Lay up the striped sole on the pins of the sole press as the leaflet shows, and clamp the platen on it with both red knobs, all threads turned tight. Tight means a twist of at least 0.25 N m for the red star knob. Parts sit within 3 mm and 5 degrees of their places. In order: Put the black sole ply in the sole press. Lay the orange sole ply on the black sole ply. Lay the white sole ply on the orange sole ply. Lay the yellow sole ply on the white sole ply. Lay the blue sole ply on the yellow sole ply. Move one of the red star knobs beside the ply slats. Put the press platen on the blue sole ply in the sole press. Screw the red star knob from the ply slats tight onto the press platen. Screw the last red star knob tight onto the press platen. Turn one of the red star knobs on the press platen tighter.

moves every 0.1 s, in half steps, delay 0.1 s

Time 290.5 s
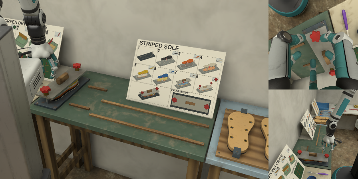C532 R398645529500600501519499598072t500456647i541486647m526535647r474536647l457486647e398495476

R520436491
R515454493i501500500
R509476495
R504490499
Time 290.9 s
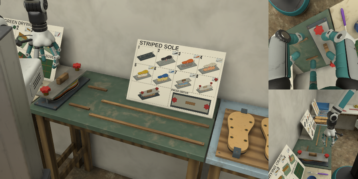C532 R401635527500600501519499598075t500455647i543486647m527537647r473537647l457486647e399490467

R502498499
hold
hold
hold
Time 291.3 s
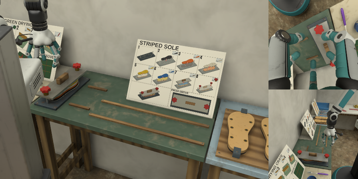C532 R401635527500600500519500598075t500455647i543486647m527537647r473537647l457486647e399490467

hold
hold
hold
hold
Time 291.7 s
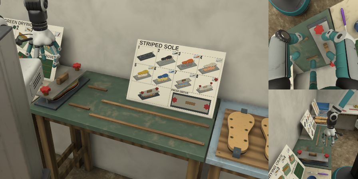C532 R401635527500600500519500598075t500455647i543486647m527537647r473537647l457486647e399490467

hold
hold
hold
hold
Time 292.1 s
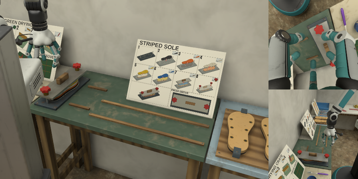C532 R401635527500600500519500598075t500455647i543486647m527537647r473537647l457486647e399490467

done
